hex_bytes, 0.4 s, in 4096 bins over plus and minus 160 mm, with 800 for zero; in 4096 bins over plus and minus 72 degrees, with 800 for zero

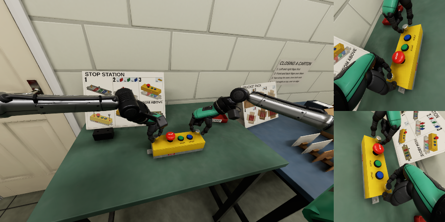R 159 339 380, 1 100 0, -92 1 39, 15, tips 15 25 124, 16 67 125, 7 43 69, -10 40 59, -22 41 54. L -27 337 334, 0 100 -1, -56 -1 -83, 17, tips 16 -24 124, 15 -69 125, 6 -43 70, -10 -41 64, -22 -40 56. Base. Camera 1296, 3 53 85, 100 -5 0

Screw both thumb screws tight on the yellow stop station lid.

80A8087FD802801323D6A8008008007F480C8007FC7FA8288017F782C8017F78227F27FA8087FB80B321D2F80080080080080080080180081E7FE8018137FB800819800800800
